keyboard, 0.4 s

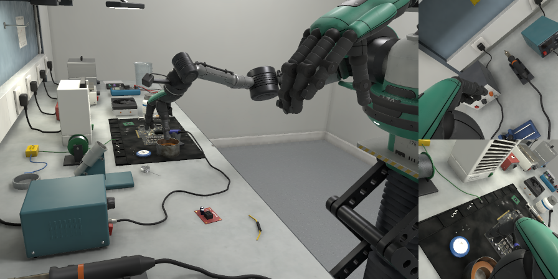R -138 328 980, 0 100 0, -65 0 76, 93, tips 25 -9 124, 23 99 126, 6 98 126, -10 40 66, -22 39 59. L 153 96 436, 0 100 0, 95 0 30, 96, tips 15 12 123, 21 -106 124, 4 -106 125, -13 -107 122, -28 -104 102. Camera 1268, 1 34 94, 100 -4 0

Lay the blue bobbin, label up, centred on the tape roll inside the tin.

R> a37 f7 w11 q3 l1 x5 thumb -5 1 0 index 1 -1 0
